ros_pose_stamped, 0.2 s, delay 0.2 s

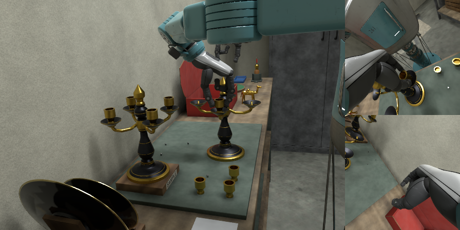R 471 -302 263, 0 0 -100, 95 32 0, 28, tips 15 17 124, 15 76 125, 6 44 74. L 436 63 199, 0 0 -100, 97 26 0, 12, tips 16 -28 124, 15 -66 126, 7 -44 63. Camera 288 810 408, 34 -89 -30, -94 -33 -8
right_pose: {position: {x: 0.4705, y: -0.3022, z: 0.2634}, orientation: {x: -0.581, y: -0.814, z: 0.000, w: 0.001}}
right_gripper: {position: 0.0279}
right_thumb: {thumb_x: 0.0150, thumb_y: 0.0171, thumb_z: 0.1243}
right_index: {index_x: 0.0151, index_y: 0.0761, index_z: 0.1254}
right_middle: {middle_x: 0.0061, middle_y: 0.0437, middle_z: 0.0738}
left_pose: {position: {x: 0.4355, y: 0.0629, z: 0.1995}, orientation: {x: 0.608, y: 0.794, z: 0.000, w: 0.002}}
left_gripper: {position: 0.0117}
left_thumb: {thumb_x: 0.0162, thumb_y: -0.0284, thumb_z: 0.1243}
left_index: {index_x: 0.0153, index_y: -0.0657, index_z: 0.1258}
left_middle: {middle_x: 0.0069, middle_y: -0.0445, middle_z: 0.0630}

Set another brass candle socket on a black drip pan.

right_pose: {position: {x: 0.4706, y: -0.3020, z: 0.2634}, orientation: {x: -0.581, y: -0.814, z: 0.000, w: 0.001}}
right_thumb: {thumb_x: 0.0152, thumb_y: 0.0167, thumb_z: 0.1244}
right_index: {index_x: 0.0155, index_y: 0.0768, index_z: 0.1254}
right_middle: {middle_x: 0.0058, middle_y: 0.0439, middle_z: 0.0734}
left_pose: {position: {x: 0.4334, y: 0.0660, z: 0.2055}, orientation: {x: 0.605, y: 0.796, z: -0.001, w: 0.002}}
left_gripper: {position: 0.0206}
left_thumb: {thumb_x: 0.0161, thumb_y: -0.0206, thumb_z: 0.1244}
left_index: {index_x: 0.0150, index_y: -0.0727, index_z: 0.1259}
left_middle: {middle_x: 0.0069, middle_y: -0.0435, middle_z: 0.0649}
